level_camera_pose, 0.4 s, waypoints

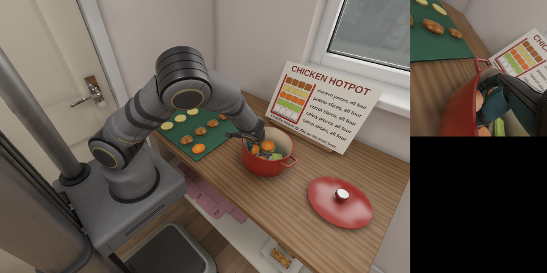R 160 585 572, 0 100 0, 47 0 88, 60, tips 12 3 105, 18 76 106, 3 76 106. Base. Camera 625, -3 67 74, 100 4 0
R540646393500600500547500588060t500500500i500500500m500500500 B500500500

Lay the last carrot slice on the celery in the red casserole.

R542622391500600500535500594062t501498500i500501500
